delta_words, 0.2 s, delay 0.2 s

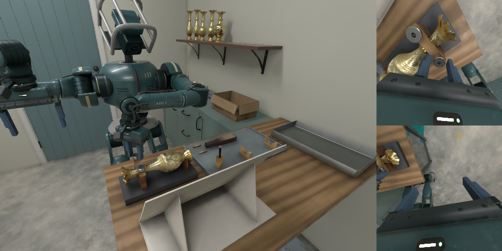R -447 261 474, 0 100 0, -88 0 -47, 110. L -194 418 547, 0 100 0, -92 0 40, 37. Base. Camera 1379, 1 46 89, 100 -2 0

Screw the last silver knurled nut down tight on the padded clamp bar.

R down 1 L ccw 51 B500500500
